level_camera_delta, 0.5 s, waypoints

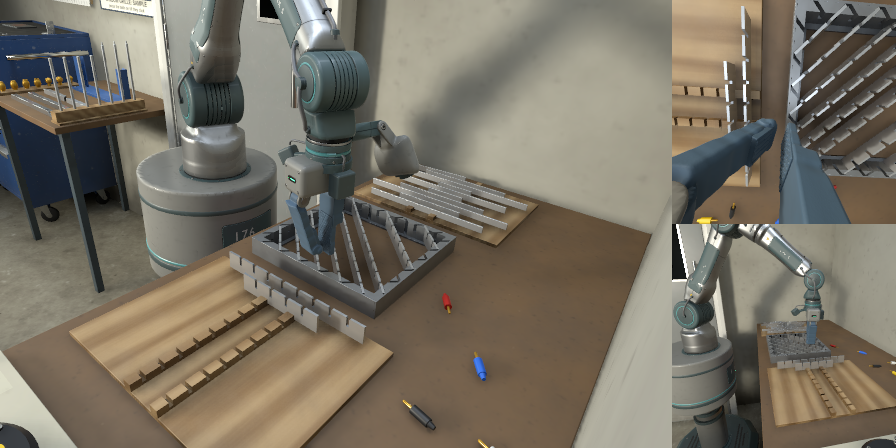R 2 361 603, 0 100 2, 78 -1 62, 11. Base. Camera 1273, 3 47 88, 100 -6 0

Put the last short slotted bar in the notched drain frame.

R442528442499474501500 B500501500
